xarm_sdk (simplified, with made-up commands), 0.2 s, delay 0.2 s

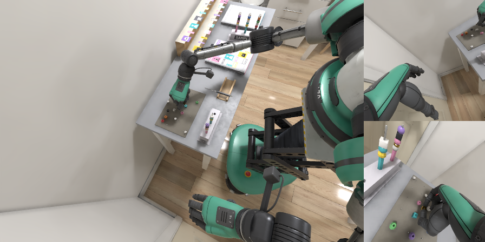R 545 -40 852, 1 1 -100, 28 96 1, 2, tips 18 34 106, 19 58 108, 7 43 67, -10 41 60, -21 40 54. L 356 347 1017, 0 0 -100, -100 0 0, 96, tips 15 12 123, 21 -106 124, 4 -106 125, -13 -107 122, -28 -104 102. Base. Camera 405 320 1537, 17 -36 -92, -97 -22 -10
right.set_servo_cartesian([545.3, -39.8, 851.6, 179.4, 0.2, 164.0])
right.set_gripper_position(16)
right.move_thumb(18.1, 33.7, 106.3)
right.move_index(18.6, 57.6, 107.5)
right.move_middle(6.6, 43.4, 66.7)
right.move_ring(-9.7, 41.0, 59.9)
right.move_little(-21.3, 40.5, 54.2)
left.set_servo_cartesian([355.8, 347.0, 1016.6, 180.0, 0.0, -90.0])
left.set_gripper_position(850)
left.move_thumb(15.0, 12.0, 123.1)
left.move_index(21.1, -105.7, 124.2)
left.move_middle(4.0, -106.2, 125.3)
left.move_ring(-12.6, -106.9, 121.5)
left.move_little(-28.2, -104.4, 102.2)
base.move(0.0, 0.0, 0.0)

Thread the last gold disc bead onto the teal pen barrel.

right.set_servo_cartesian([506.8, -21.0, 902.5, 179.4, 0.0, 147.0])
right.set_gripper_position(2)
right.move_thumb(18.2, 36.0, 105.1)
right.move_index(19.3, 55.5, 106.2)
right.move_middle(6.6, 43.3, 67.2)
right.move_ring(-9.8, 41.3, 59.7)
right.move_little(-20.9, 40.5, 54.2)
left.set_servo_cartesian([355.5, 347.0, 1016.7, 180.0, 0.0, -90.0])
